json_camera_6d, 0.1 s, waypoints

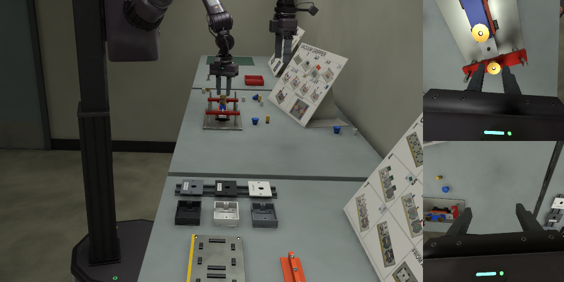R 226 -269 1372, -2 93 36, 14 36 -92, 79. L 50 -202 1785, -2 93 36, -91 -16 38, 31. Base. Camera 1390, 2 -93 -36
{"right": {"position": [0.226, -0.269, 1.372], "rotation": [0.990, -0.033, 0.140, 0.143, 0.356, -0.924], "gripper": 0.079}, "left": {"position": [0.050, -0.202, 1.785], "rotation": [-0.409, 0.319, -0.855, -0.912, -0.159, 0.377], "gripper": 0.031}, "base": [0.000, 0.000, 0.000]}

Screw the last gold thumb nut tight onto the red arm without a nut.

{"right": {"position": [0.225, -0.270, 1.372], "rotation": [0.988, -0.030, 0.149, 0.150, 0.357, -0.922], "gripper": 0.079}, "left": {"position": [0.033, -0.242, 1.866], "rotation": [0.055, 0.357, -0.933, -0.998, 0.004, -0.057], "gripper": 0.032}, "base": [0.000, 0.000, 0.000]}
